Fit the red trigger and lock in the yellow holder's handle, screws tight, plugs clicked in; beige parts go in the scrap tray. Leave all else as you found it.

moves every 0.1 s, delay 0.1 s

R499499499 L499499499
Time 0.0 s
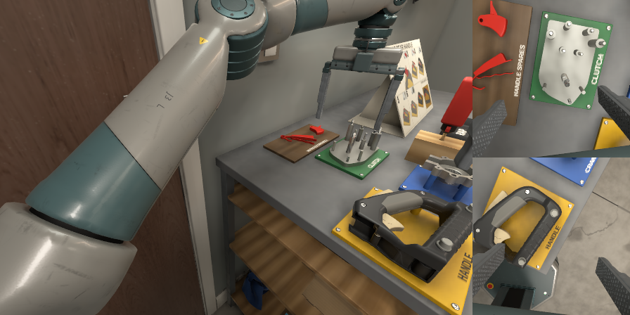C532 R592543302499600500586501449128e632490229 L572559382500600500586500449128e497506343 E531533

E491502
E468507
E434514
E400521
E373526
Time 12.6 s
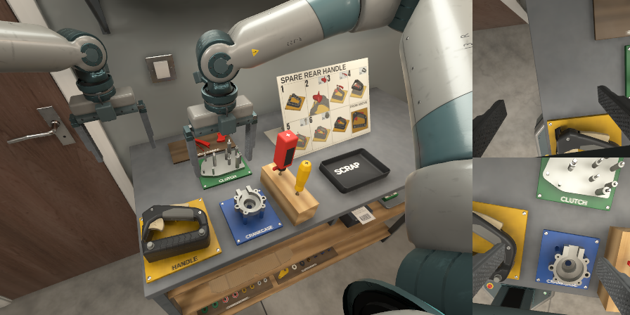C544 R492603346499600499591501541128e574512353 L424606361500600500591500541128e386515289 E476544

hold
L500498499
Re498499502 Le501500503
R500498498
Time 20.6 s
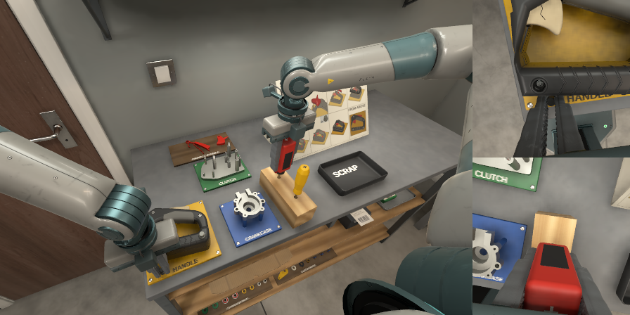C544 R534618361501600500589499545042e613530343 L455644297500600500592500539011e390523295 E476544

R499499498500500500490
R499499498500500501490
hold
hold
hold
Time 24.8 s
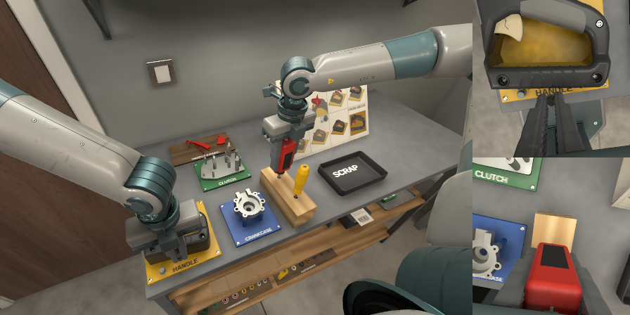C544 R534618361500600500589500545042e613530343 L467637301500600500592500538011e401517299 E476544

L499519499e504516508
L500510499e501508504
Le500505502
hold
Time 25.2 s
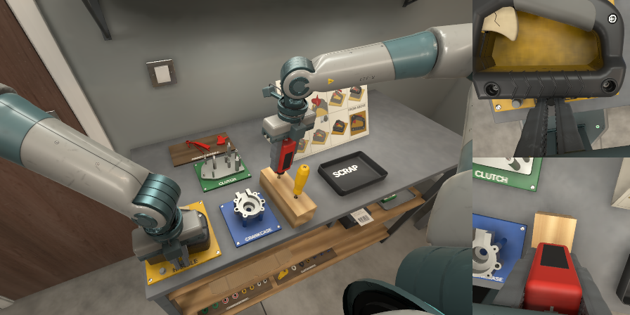C544 R534618361500600500589500545042e613530343 L467644301500600500592500539011e402521301 E476544

hold
hold
R499487499 L499500498500500500519
R499474499
R499456499e503483493
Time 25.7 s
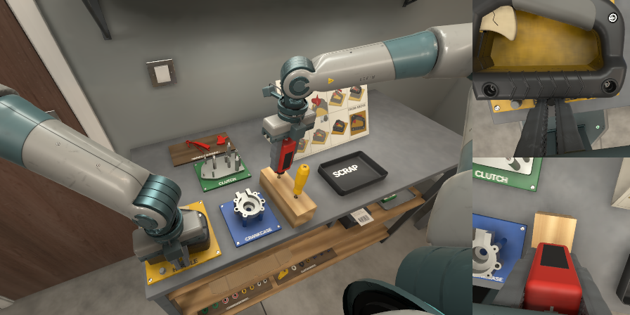C544 R533616361500600500589500545042e614529342 L467644301500600500592500538011e402521301 E476544

R498447498e500478493 L500497498
R495446495e495476495 L500486499
R490452490e491478498 L499474499500499500500
R479460480e482476503 L493462497500496500500
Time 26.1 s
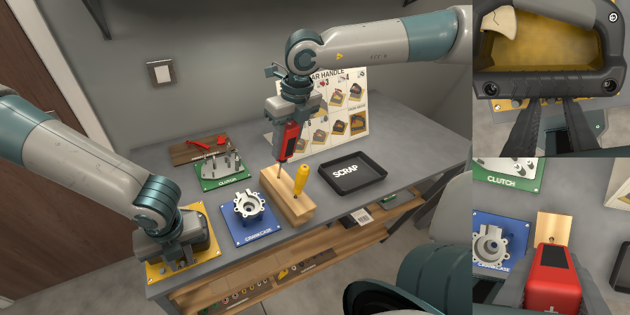C544 R532600360500600500589500545042e614522340 L467641301500600500592500539030e402519300 E476544

R465466468e470472508 L484457493500492500500
R452474457e457468513 L465458487500483499500
R443481450e447466515 L447462482500474499506
R440488446e439468516 L432469479500466500500
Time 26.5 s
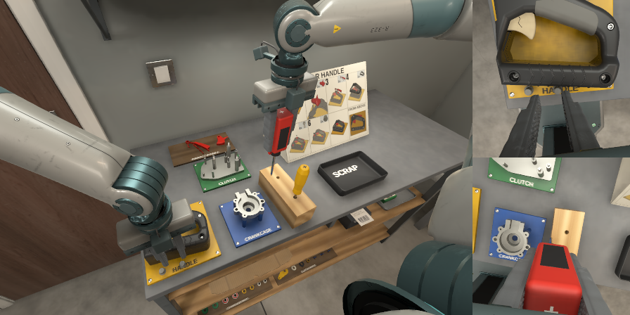C544 R521591351500600500589500545042e602512343 L460629299500600500587500549030e391508289 E476544

R438493444499500500500e433470515 L424475479500461500506
R439495444e429471512 L421480482500459501500
R440497445e424473509 L419483484500458500506e438494421
R441501446e421477506 L418484484499458501500e443498418
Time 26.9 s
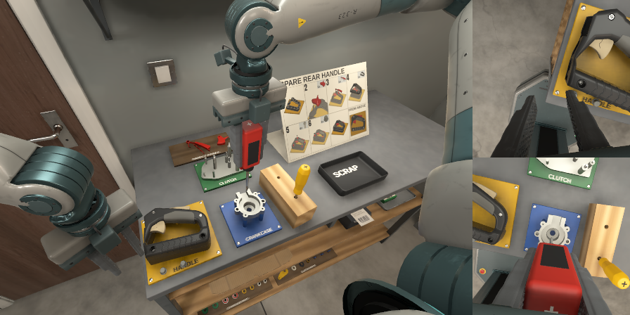C544 R502589334501600500589499545042e580501347 L437620293500600501559499581048e370502265 E476544

R443506447e421482504 L418485484499458501500e449503415
R450514454e428491503 L420485483500459501500e453512415
R459519463e438498502 L423486484500461501500e453531415
R473522475e456505504 L430487485500464501500e457544422
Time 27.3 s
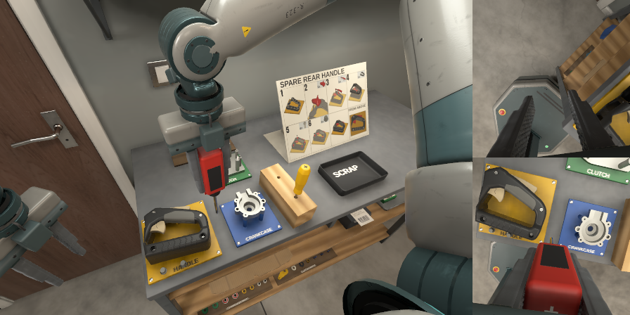C544 R485591318501600500589499545042e556496348 L410615288501600500515499599048e353506236 E476544

R485521486e472509505 L439489487499468501503e464550434
R495515494e486508505 L452491490499475501500e475543451
Re495505503 L465493493499482502500e484534467
L479495496499489502500e491521482
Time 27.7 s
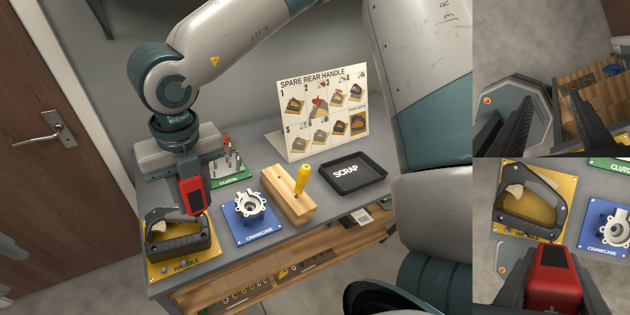C544 R479598313501600499589500545042e549498349 L391612284501600500480500598051e344521216 E476544

hold
L497498499500498501500
hold
hold
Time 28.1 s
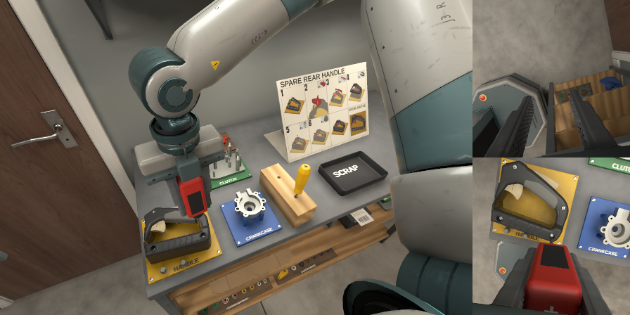C544 R479598313501600499589500545042e548498349 L387611283500600500474500596051e342523214 E476544

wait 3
R503499500 L503499500
hold
hold
R503499500
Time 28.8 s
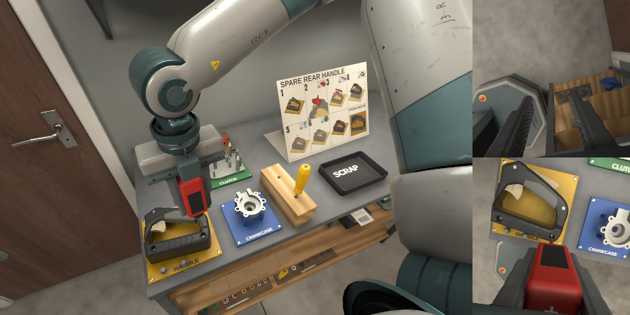C544 R479598313501600499589500545042e549498349 L387611284500600500474500596051e342523214 E476544

hold
hold
hold
R501503498
R500508498
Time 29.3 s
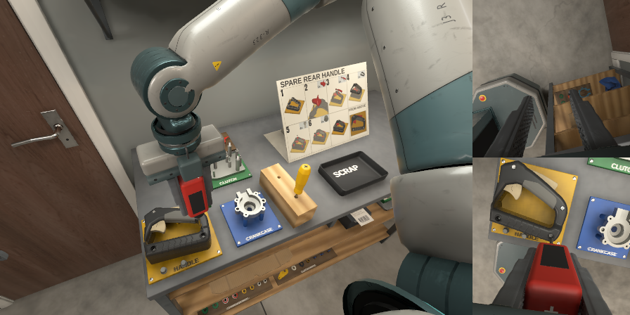C544 R480599313501600499589500545042e549498349 L387611284500600500474500596051e342523214 E476544

R500512497
R501514498
R501514499
R502514499e494508504
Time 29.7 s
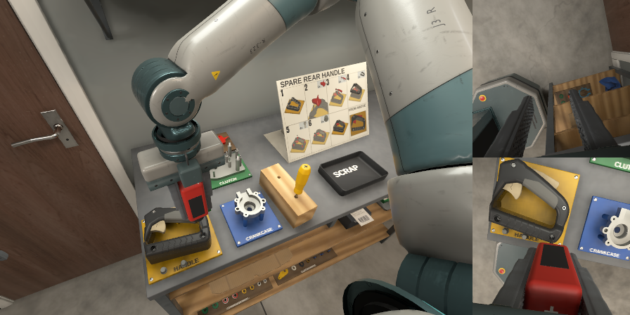C544 R479603313501600499589500545042e547501350 L387611284500600500474500596051e342523214 E476544

R502510500e495505503
Re497504502
R501505499
hold
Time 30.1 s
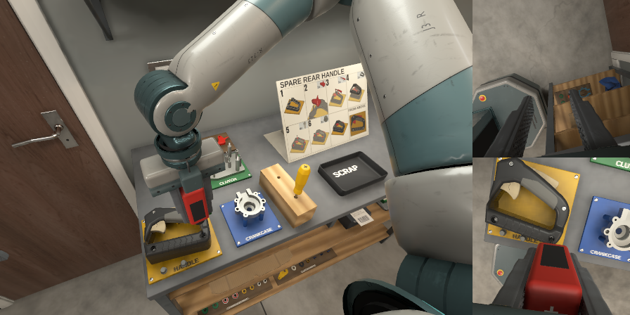C544 R479605313501600500589499545042e545501351 L387612284500600500474500596051e342523215 E476544

hold
hold
hold
hold
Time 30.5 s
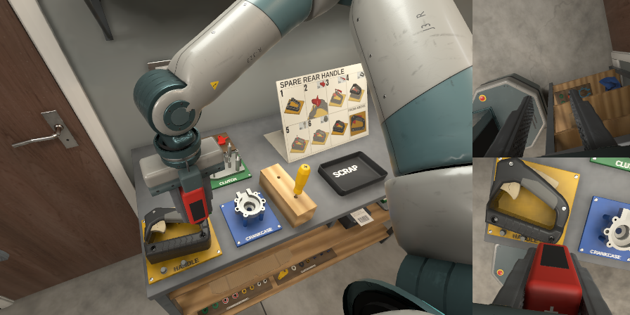C544 R479605313501600500589499545042e545501351 L387612284500600500474500596051e342523215 E476544

hold
hold
hold
R502506499
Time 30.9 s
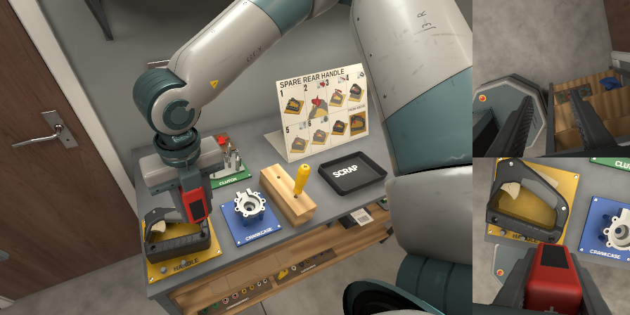C544 R479604313501600500589499545042e545501351 L387612284500600500474500596051e342523215 E476544

hold
R502506499
hold
R501506499
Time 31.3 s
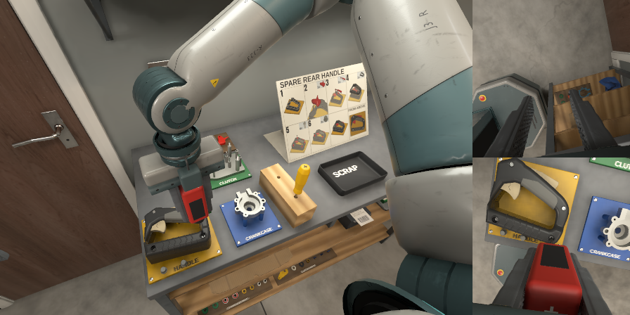C544 R479604313501600500589499545042e546501350 L387612284500600500474500596051e342523215 E476544

R501506500
R501506500
hold
R502506499
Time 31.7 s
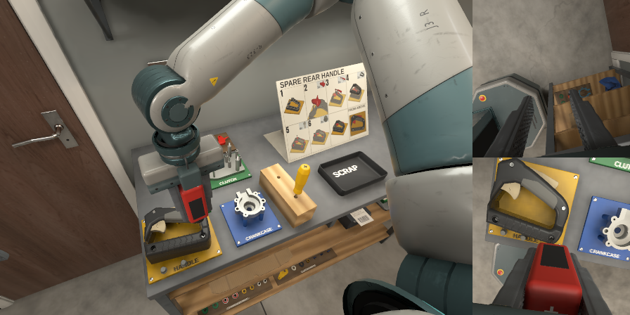C544 R479603313501600500589499545042e546501350 L387612284500600500474500596051e342523215 E476544

R502506499
R502506499
hold
R502506499
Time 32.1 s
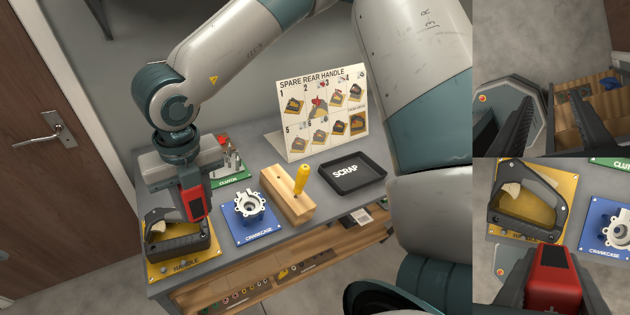C544 R479603313501600500589499545042e546500350 L387612284500600500474500596051e342523215 E476544

R502505499
R502504499
hold
hold
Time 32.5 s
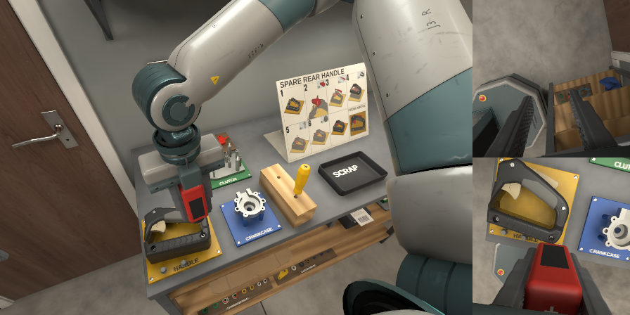C544 R479603313501600500589499545042e546500350 L387612284500600500474500596051e342523215 E476544

hold
hold
hold
hold
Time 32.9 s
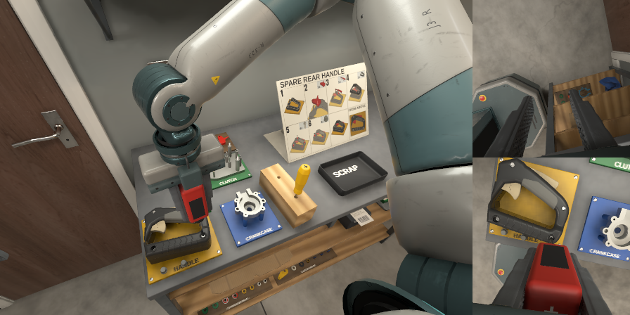C544 R479603313501600500589499545042e546500350 L387611284500600500474500596051e342523215 E476544

hold
hold
hold
hold
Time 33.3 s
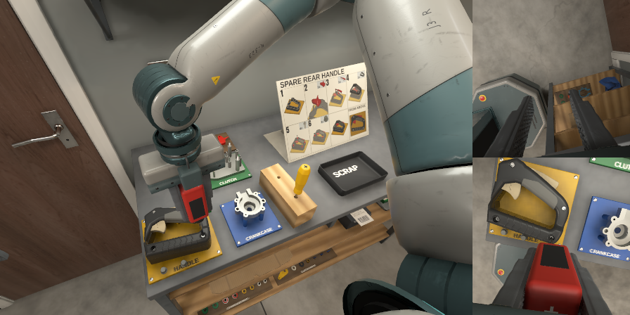C544 R479603313501600500589499545042e546500350 L387612284500600500474500596051e342523215 E476544

R501494499
R499485499
R489479496e495491494
R476478492e480489491
